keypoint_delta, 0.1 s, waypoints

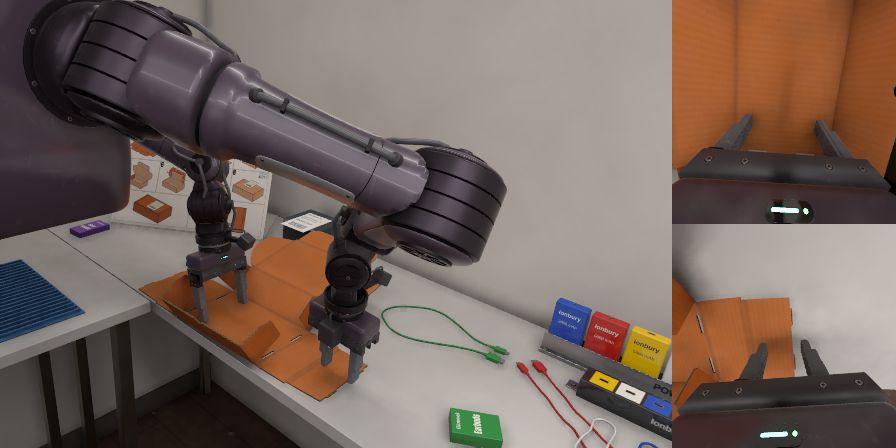R 51 555 757, 2 99 14, 78 7 -62, 47. L -182 571 951, 15 98 -12, -63 0 -78, 90. Base. Camera 1387, 3 37 93, 100 -8 0

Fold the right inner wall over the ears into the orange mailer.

R497517510498502495498501495 L500509501497500494503501501 B500500500
